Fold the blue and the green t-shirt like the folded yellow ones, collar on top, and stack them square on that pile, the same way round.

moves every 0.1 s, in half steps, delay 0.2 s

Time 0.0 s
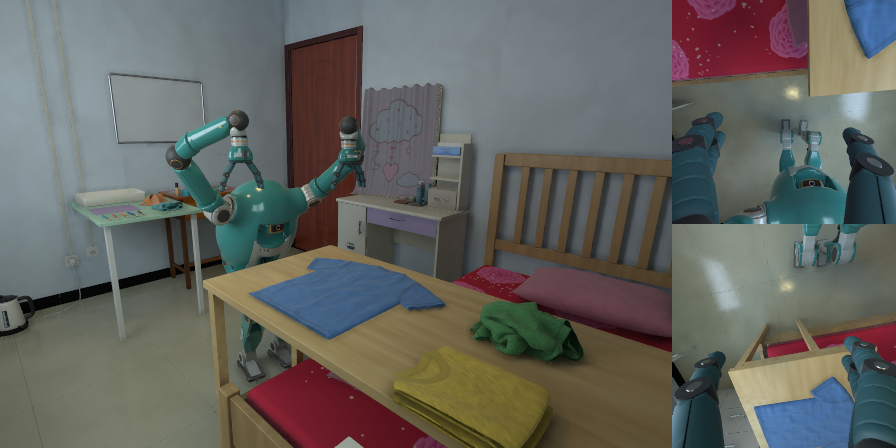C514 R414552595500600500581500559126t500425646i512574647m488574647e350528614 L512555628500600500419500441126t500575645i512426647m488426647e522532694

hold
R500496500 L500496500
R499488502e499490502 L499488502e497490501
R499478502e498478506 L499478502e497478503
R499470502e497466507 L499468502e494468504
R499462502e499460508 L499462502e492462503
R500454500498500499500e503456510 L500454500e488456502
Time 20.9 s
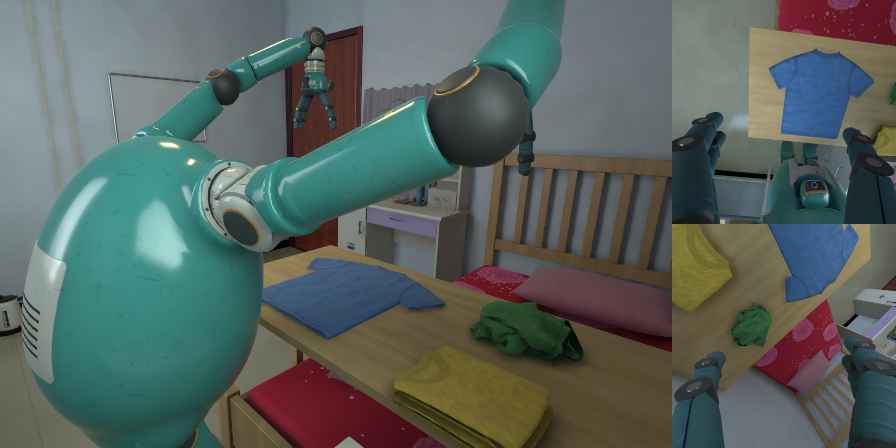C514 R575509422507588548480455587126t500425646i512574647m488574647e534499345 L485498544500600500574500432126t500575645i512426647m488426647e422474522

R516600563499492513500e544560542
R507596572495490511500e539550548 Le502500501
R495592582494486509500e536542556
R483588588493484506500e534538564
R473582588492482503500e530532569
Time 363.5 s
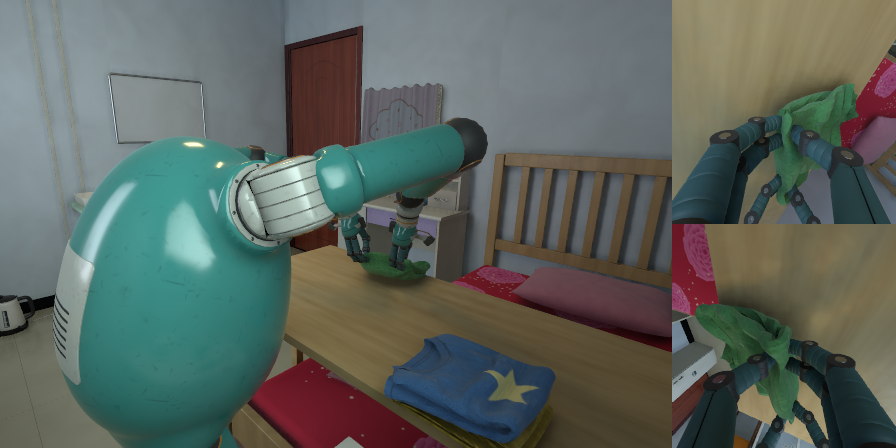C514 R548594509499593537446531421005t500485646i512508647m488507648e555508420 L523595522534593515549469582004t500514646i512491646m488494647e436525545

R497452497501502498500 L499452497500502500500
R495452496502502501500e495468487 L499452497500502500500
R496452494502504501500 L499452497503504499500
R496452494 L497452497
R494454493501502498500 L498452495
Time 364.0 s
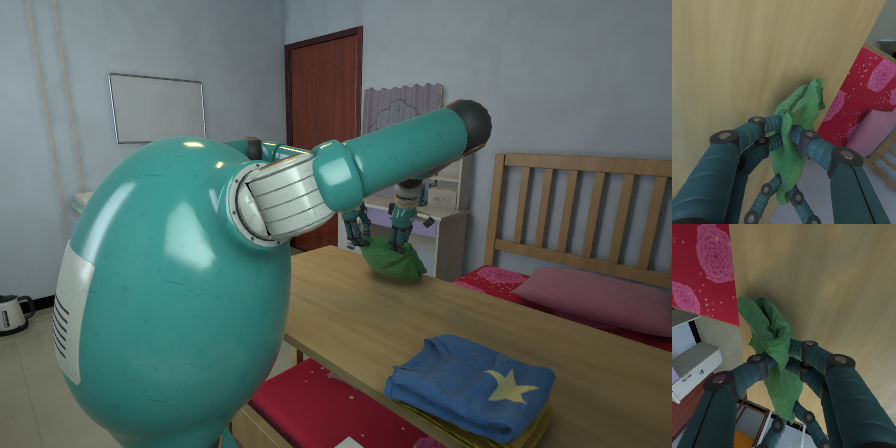C514 R547580508501593538445532423005t500485646i512508647m488507648e555500416 L523582522535592515550468581004t500514646i512491646m488494647e435518545

R494452493501504498500 L497452497501502498500e493470497
R492454493503504499500 L495454496501504498500
R489456491503504499500 L493458495503506499500
R487460488501506498500 L490460494
R485458489501506498500e490468483 L486458492503504499500
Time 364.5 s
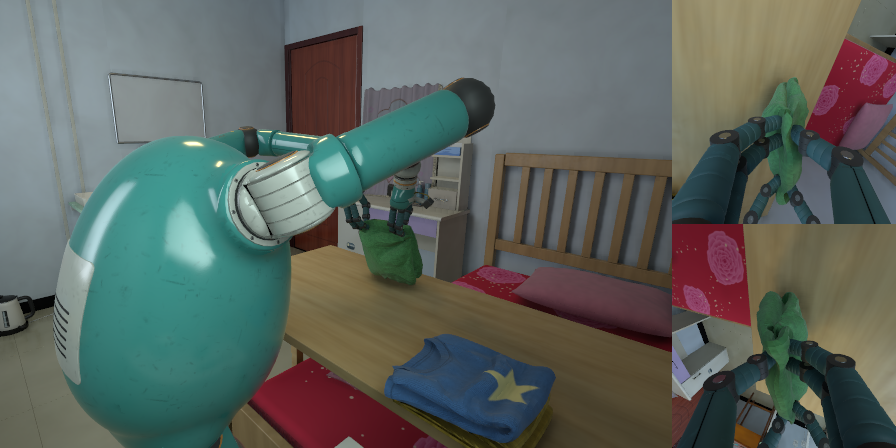C514 R546567506504592539443534426005t500485646i512508647m488507648e553492412 L522568521537592516552466579004t500514646i512491646m488494647e433511544

R482460486501504498500e488468487 L485458489501504498500
R479460483503504499500e489468480 L481460488501506498500
R477462482503506499500e491474479 L479462487
R476460484e489474485 L480460485503504499500
R475470481500504500500 L477470486503504499500
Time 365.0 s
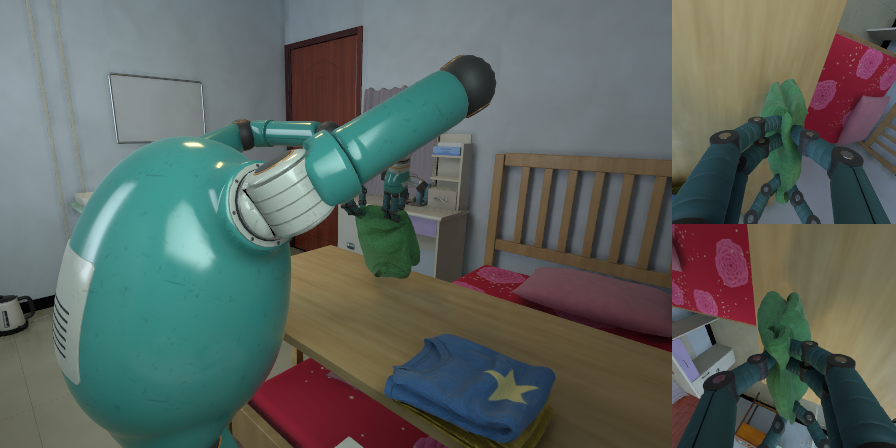C514 R541556502507591540440536429005t500485646i512508647m488507647e551484407 L518557518538591515555464575004t500514646i512491646m488494647e429505545

R475470481501506498500 L475470488503504499500e478480500
R473464482 L476464486501504498500
R473470480500504500500 L474470485501504498500
R476478479500504500500 L474478485500504500500
R475474481503504499500 L477474486
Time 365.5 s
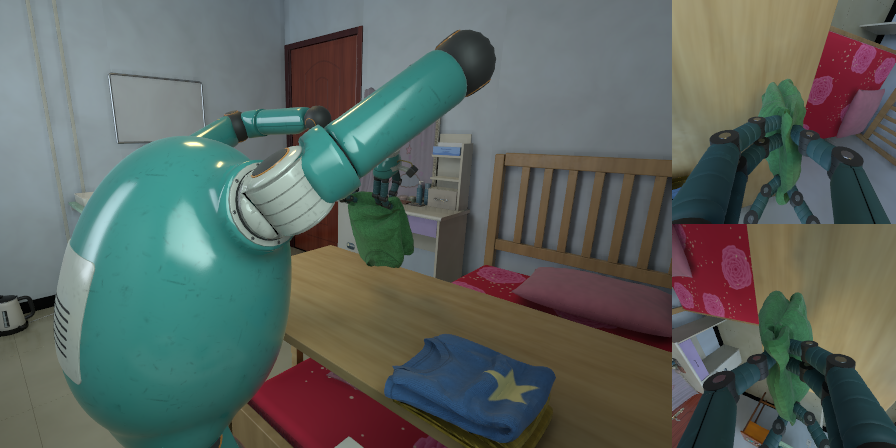C514 R535546497510590542437539432005t500485646i512508647m488507647e548477402 L512547514541590516557461573004t500514646i512491646m488494647e424499544

R474476483 L477476486502504501500
R477480482500504500500 L477478486503504499500
R479482483500504500500 L479482489
R480484485501502498500 L480484490500502500500
R488490493 L490490494
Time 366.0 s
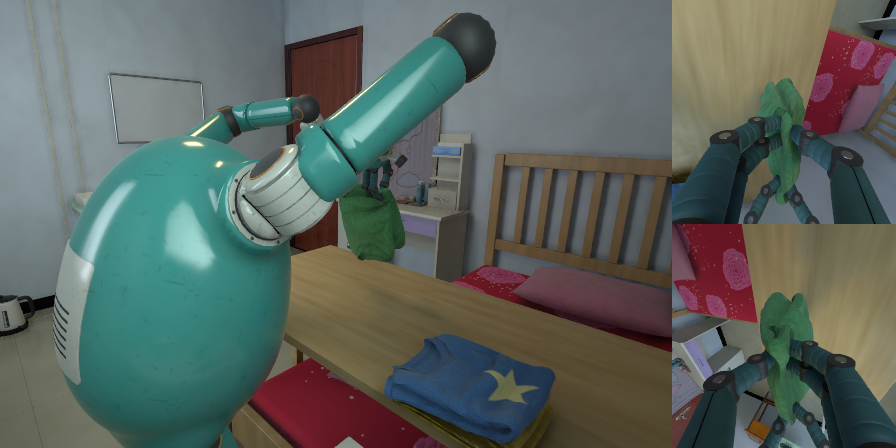C514 R528540492512590542435539435005t500485646i512508647m488507647e546473398 L505541510542589516559460570004t500514646i512491646m488494647e419496544

R496496498
R500500500 L500500500
L500500500
hold
hold
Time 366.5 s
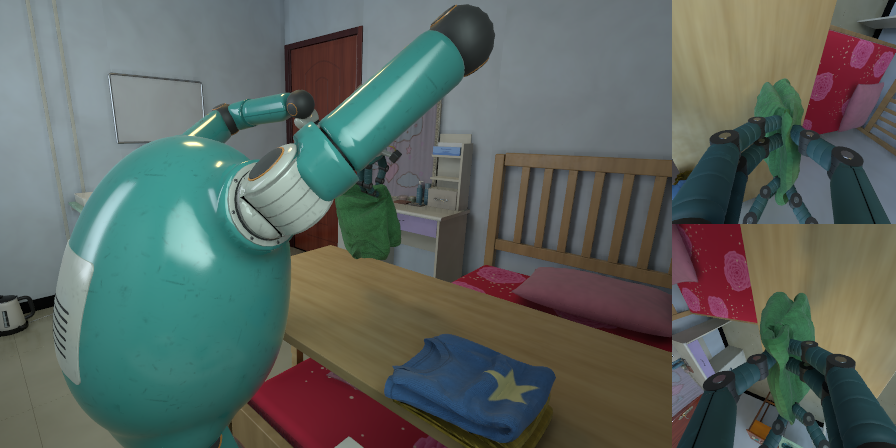C514 R525538490513590543435540436005t500485646i512508647m488507647e545471397 L503539509542589515560460570004t500514646i512491646m488494647e417495544

hold
hold
hold
hold
hold
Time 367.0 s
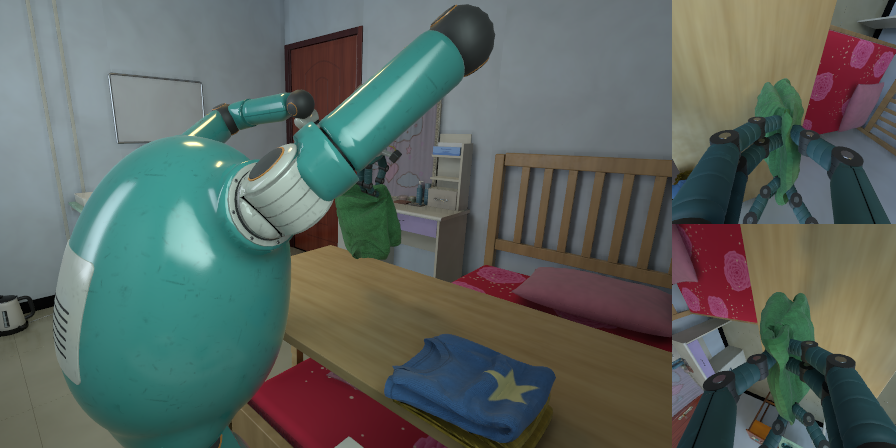C514 R525537490513590543435540436005t500485646i512508647m488507647e545471397 L503538509542589515560460570004t500514646i512491646m488494647e417495544

hold
hold
B497501496
B486505484
B472510468
